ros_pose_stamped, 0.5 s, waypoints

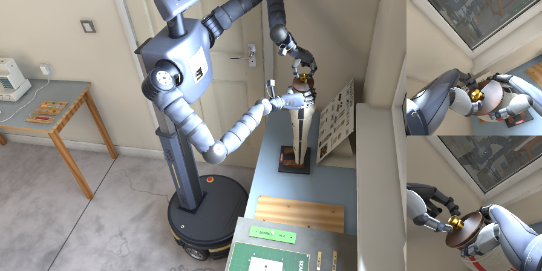R 509 192 480, 4 98 -20, 100 -4 0, 85, tips 15 -4 125, 21 95 126, 4 96 125, -12 100 121, -28 105 101. L 505 212 540, 0 -1 -100, -96 -27 0, 32, tips 15 -23 124, 24 -70 125, 7 -71 125, -10 -40 66, -21 -39 59. Base. Camera 831 -1106 1477, -42 61 -68, 88 44 -15
right_pose: {position: {x: 0.5092, y: 0.1921, z: 0.4804}, orientation: {x: -0.560, y: -0.536, z: -0.457, w: 0.436}}
right_gripper: {position: 0.0848}
right_thumb: {thumb_x: 0.0153, thumb_y: -0.0042, thumb_z: 0.1245}
right_index: {index_x: 0.0212, index_y: 0.0949, index_z: 0.1256}
right_middle: {middle_x: 0.0041, middle_y: 0.0963, middle_z: 0.1252}
right_ring: {ring_x: -0.0123, ring_y: 0.1003, ring_z: 0.1214}
right_little: {little_x: -0.0281, little_y: 0.1052, little_z: 0.1011}
left_pose: {position: {x: 0.5052, y: 0.2123, z: 0.5405}, orientation: {x: 0.798, y: -0.602, z: 0.001, w: 0.003}}
left_gripper: {position: 0.0322}
left_thumb: {thumb_x: 0.0154, thumb_y: -0.0232, thumb_z: 0.1241}
left_index: {index_x: 0.0235, index_y: -0.0701, index_z: 0.1248}
left_middle: {middle_x: 0.0066, middle_y: -0.0707, middle_z: 0.1251}
left_ring: {ring_x: -0.0098, ring_y: -0.0398, ring_z: 0.0659}
left_little: {little_x: -0.0209, little_y: -0.0395, little_z: 0.0594}
base: {forward: 0.0000, left: 0.0000, turn_left: 0.000}

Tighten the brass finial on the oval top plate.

right_pose: {position: {x: 0.5092, y: 0.1916, z: 0.4809}, orientation: {x: -0.560, y: -0.538, z: -0.457, w: 0.434}}
right_gripper: {position: 0.0705}
right_thumb: {thumb_x: 0.0160, thumb_y: 0.0278, thumb_z: 0.1246}
right_index: {index_x: 0.0210, index_y: 0.0772, index_z: 0.1265}
right_middle: {middle_x: 0.0047, middle_y: 0.0874, middle_z: 0.1252}
right_ring: {ring_x: -0.0124, ring_y: 0.0945, ring_z: 0.1223}
right_little: {little_x: -0.0281, little_y: 0.1050, little_z: 0.1013}
left_pose: {position: {x: 0.5061, y: 0.2105, z: 0.5405}, orientation: {x: 0.996, y: -0.090, z: 0.001, w: -0.002}}
left_gripper: {position: 0.0321}
left_thumb: {thumb_x: 0.0153, thumb_y: -0.0231, thumb_z: 0.1241}
left_index: {index_x: 0.0228, index_y: -0.0701, index_z: 0.1248}
left_middle: {middle_x: 0.0065, middle_y: -0.0708, middle_z: 0.1250}
left_ring: {ring_x: -0.0099, ring_y: -0.0407, ring_z: 0.0651}
left_little: {little_x: -0.0214, little_y: -0.0395, little_z: 0.0587}
